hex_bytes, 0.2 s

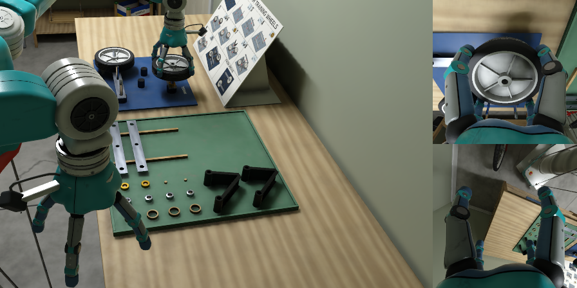R -124 503 439, -1 100 0, 12 0 99, 126, tips 0 -73 123, 72 0 123, 0 72 123, -72 0 123. L -72 724 1320, -1 100 0, 87 1 -49, 121, tips 0 69 124, 68 0 124, 0 -66 123, -67 0 124. Base. Camera 1677, 5 61 79, 100 -9 0

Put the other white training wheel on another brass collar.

8008008008008008000008008008008008008008008008008008008007F87FA80B8008008002708007F57F4800800800800800800800800800800800800
